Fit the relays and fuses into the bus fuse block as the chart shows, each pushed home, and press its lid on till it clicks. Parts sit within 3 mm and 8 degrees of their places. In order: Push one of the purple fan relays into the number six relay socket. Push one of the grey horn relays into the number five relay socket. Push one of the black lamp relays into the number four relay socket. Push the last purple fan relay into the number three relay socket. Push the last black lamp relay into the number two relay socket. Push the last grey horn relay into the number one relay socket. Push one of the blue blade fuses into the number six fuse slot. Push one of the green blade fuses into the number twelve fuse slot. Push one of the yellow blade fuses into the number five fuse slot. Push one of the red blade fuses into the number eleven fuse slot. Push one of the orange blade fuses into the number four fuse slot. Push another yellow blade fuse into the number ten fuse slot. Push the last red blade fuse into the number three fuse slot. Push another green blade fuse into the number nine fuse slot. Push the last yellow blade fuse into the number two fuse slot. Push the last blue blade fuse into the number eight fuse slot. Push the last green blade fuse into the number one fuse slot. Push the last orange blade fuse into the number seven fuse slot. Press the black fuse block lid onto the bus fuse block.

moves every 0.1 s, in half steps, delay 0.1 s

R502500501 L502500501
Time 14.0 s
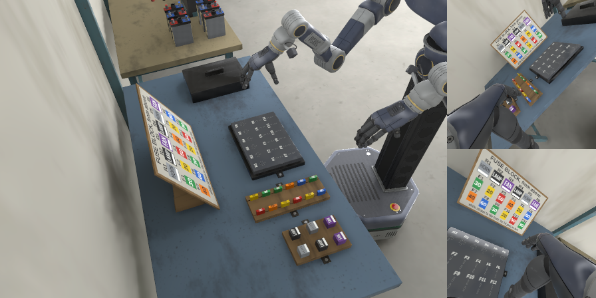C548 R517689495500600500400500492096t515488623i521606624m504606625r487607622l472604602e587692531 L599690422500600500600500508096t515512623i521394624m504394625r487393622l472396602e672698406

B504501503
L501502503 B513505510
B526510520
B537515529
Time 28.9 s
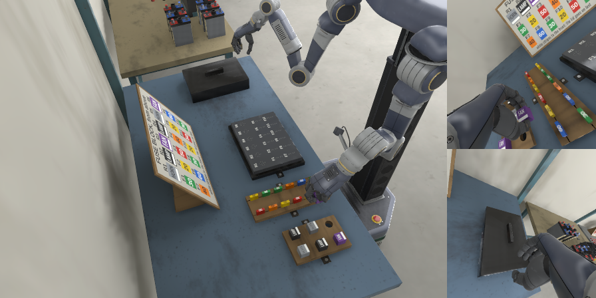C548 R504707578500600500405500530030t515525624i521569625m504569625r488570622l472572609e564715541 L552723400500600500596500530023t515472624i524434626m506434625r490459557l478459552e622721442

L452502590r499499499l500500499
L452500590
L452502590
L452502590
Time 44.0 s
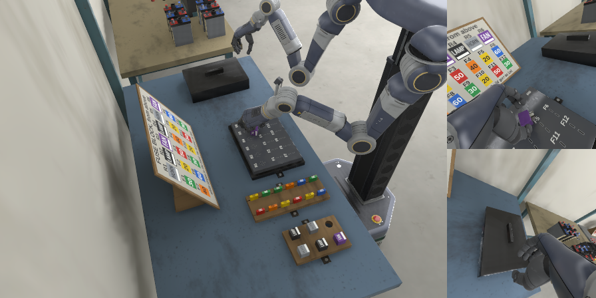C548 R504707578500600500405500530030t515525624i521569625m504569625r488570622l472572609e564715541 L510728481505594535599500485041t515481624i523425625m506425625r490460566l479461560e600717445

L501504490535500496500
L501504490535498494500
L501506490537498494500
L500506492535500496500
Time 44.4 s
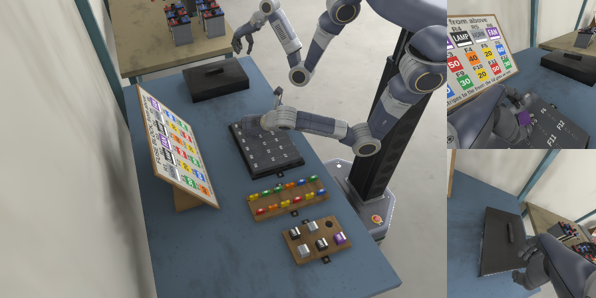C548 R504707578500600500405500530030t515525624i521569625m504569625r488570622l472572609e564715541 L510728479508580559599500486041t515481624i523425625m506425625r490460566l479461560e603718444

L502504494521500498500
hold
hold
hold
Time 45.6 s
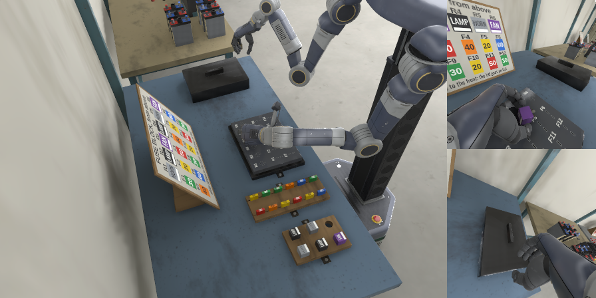C548 R504707578500600500405500530030t515525624i521569625m504569625r488570622l472572609e564715541 L509733479513572568598500481039t515480624i523426625m506426625r490460566l479461560e602718443

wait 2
Lt500495500i500504500m500505500
hold
Li500504500m500505500
Lt500497500i500504500m500505500
Lt500497500i500504500m500505500
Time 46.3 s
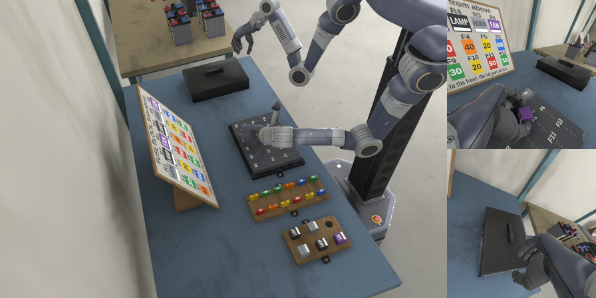C548 R504707578500600500405500530030t515525624i521569625m504569625r488570622l472572609e564715541 L509733479513572568598500481030t515476624i523430625m506432625r490460566l479461560e602718443

Li500504500m500505500
Lt500502500i500504500m501500500
Li500505500m500499500
Lt500496500i500501500m500503499
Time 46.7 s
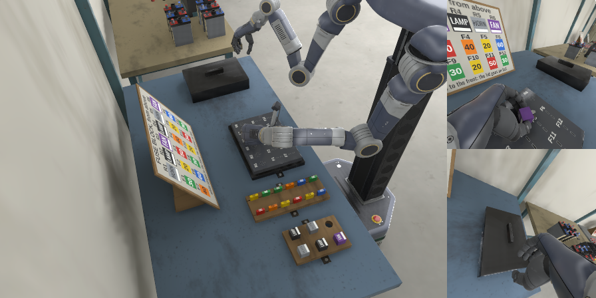C548 R504707578500600500405500530030t515525624i521569625m504569625r488570622l472572609e564715541 L509733479513572568598500481027t515476624i523435625m506434626r490460566l479461560e602718443

Lt501486498i500503499m500507498r500500498l500500498
Lt502478494i499506497m500510496r500500497
Lt502478493i499509497m499510496l501500497
Lt501478493i499511497m499512495r500500497
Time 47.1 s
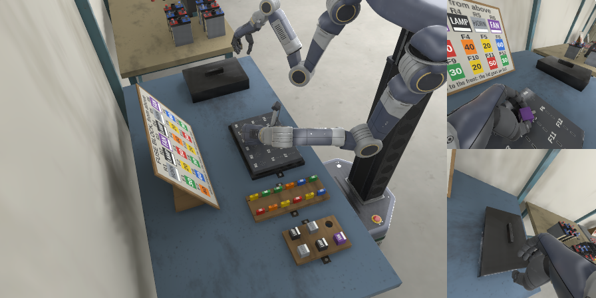C548 R504707578500600500405500530030t515525624i521569625m504569625r488570622l472572609e564715541 L509733479513572568598500481023t516473624i524435625m507435625r490460564l479461558e602718443

Lt501479494r500500497l501499497
L502502501r500500497
Lr500500497l500500498
Lr500500497l500500498
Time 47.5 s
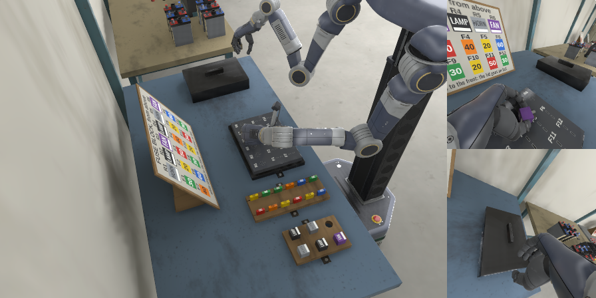C548 R504707578500600500405500530030t515525624i521569625m504569625r488570622l472572609e564715541 L509733479513572568598500481023t515473624i524435625m506436625r490460561l479460555e602718443

hold
Li498510497m499512496r500499498l500499498
hold
hold
L502492501498500499500r499499499l500499499
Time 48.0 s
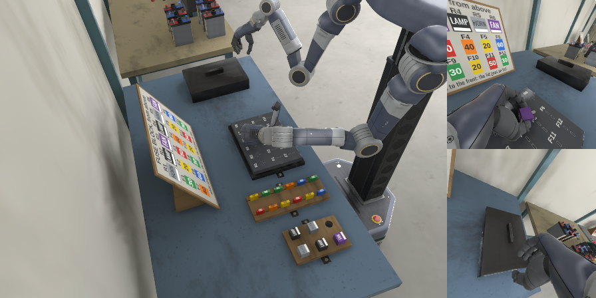C548 R504707578500600500405500530030t515525624i521569625m504569625r488570622l472572609e564715541 L509733479513572568598500481023t515473624i524435625m506436626r491459558l479459552e602718443

L504484501494500500500
L503482503482500503500
L503486505471500506500r500499499
L503488505465500506500
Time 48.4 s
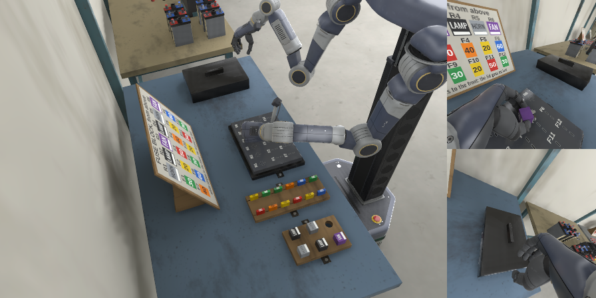C548 R504707578500600500405500530030t515525624i521569625m504569625r488570622l472572609e564715541 L510730479512578561598499481023t515473624i523435625m506436626r490458557l478458552e601718444

L503488505465498506500
L501488504465498506500
L503490505465498504500
L504492507465498504500
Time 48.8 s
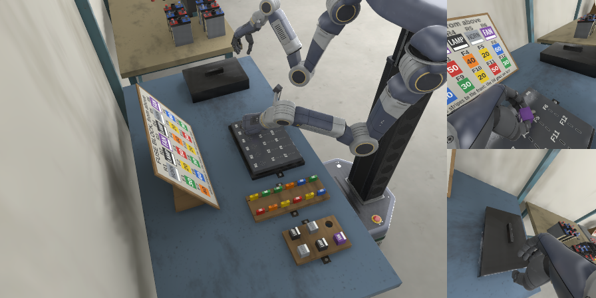C548 R504707578500600500405500530030t515525624i521569625m504569625r488570622l472572609e564715541 L509728479508592538598498482023t515473624i523435625m506436626r490458556l478458551e599717445

L504492507463500506500
L502492507463500506500
L504494507465498506500
L503494511465498506500
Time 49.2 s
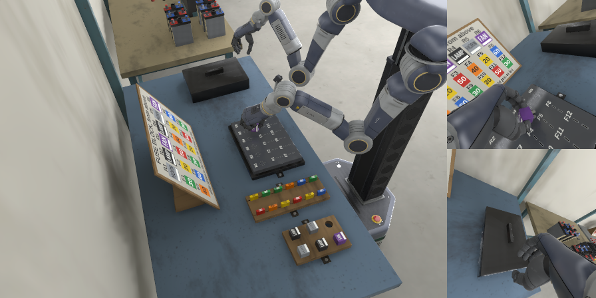C548 R504707578500600500405500530030t515525624i521569625m504569625r488570622l472572609e564715541 L510726479504599511599498484023t515473624i523435625m506436626r490458556l478458551e595715447

L504496514465498504500
L505498512465498504500
L505500512463500506500
L504502514463500506500
